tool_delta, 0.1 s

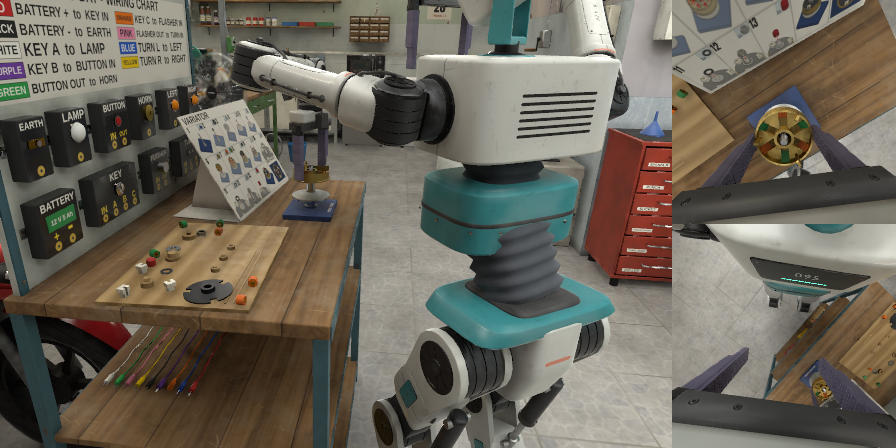R 230 42 1139, 0 100 0, -91 0 -42, 128. L -63 328 1252, 0 100 0, 53 0 85, 97. Base. Camera 1264, 0 36 93, 100 -1 0

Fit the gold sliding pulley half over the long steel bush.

R500500500 L500500504500500500490 B500500500
